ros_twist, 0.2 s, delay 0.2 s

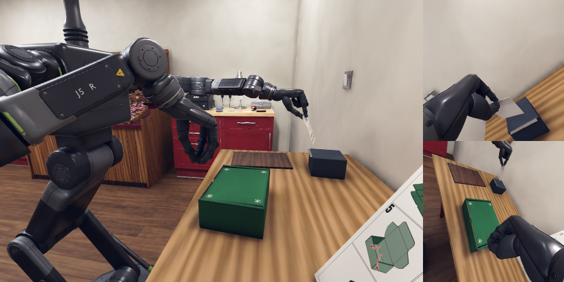R 422 -183 1031, -1 1 -100, 76 65 0, 0, tips 15 41 124, 21 51 125, 4 49 125, -12 51 121, -28 53 109. L 723 234 1071, 55 -7 -83, -82 11 -56, 0, tips 15 -39 123, 17 -50 125, 6 -45 62, -10 -42 56, -22 -42 51. Base. Camera 555 -633 1189, -20 95 -25, 98 21 -2

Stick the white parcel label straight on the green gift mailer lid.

right_twist: {linear: {x: 0.052, y: 0.001, z: -0.011}, angular: {x: 0.00, y: 0.00, z: 0.30}}
right_gripper: {position: 0.000}
right_thumb: {thumb_x: 0.000, thumb_y: 0.000, thumb_z: 0.000}
right_index: {index_x: 0.000, index_y: 0.000, index_z: 0.000}
right_middle: {middle_x: 0.000, middle_y: 0.000, middle_z: 0.000}
right_ring: {ring_x: 0.000, ring_y: 0.000, ring_z: 0.000}
right_little: {little_x: 0.000, little_y: 0.000, little_z: 0.000}
left_twist: {linear: {x: -0.112, y: -0.166, z: -0.006}, angular: {x: -0.07, y: 0.00, z: 0.10}}
left_gripper: {position: 0.000}
left_thumb: {thumb_x: 0.004, thumb_y: -0.001, thumb_z: 0.005}
left_index: {index_x: 0.000, index_y: 0.000, index_z: 0.000}
left_middle: {middle_x: 0.000, middle_y: 0.000, middle_z: 0.000}
left_ring: {ring_x: 0.000, ring_y: 0.000, ring_z: 0.000}
left_little: {little_x: 0.000, little_y: 0.000, little_z: 0.000}
cmd_vel: {linear: {x: 0.000, y: 0.000}, angular: {z: 0.00}}
